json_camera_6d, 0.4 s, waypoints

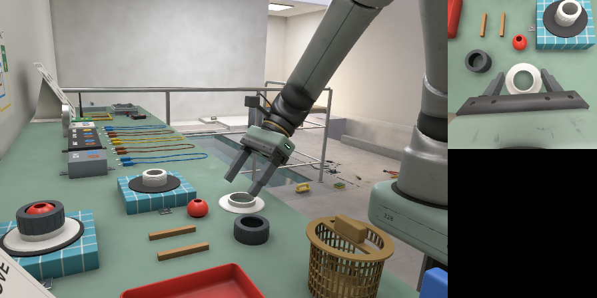R 37 69 652, -55 83 -11, -51 -24 83, 78. Camera 283, 3 -97 -26
{"arm": {"position": [0.037, 0.069, 0.652], "rotation": [-0.657, -0.513, -0.553, -0.511, -0.236, 0.826], "gripper": 0.078}}

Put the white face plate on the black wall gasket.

{"arm": {"position": [0.036, 0.094, 0.660], "rotation": [-0.667, -0.503, -0.550, -0.505, -0.239, 0.829], "gripper": 0.078}}
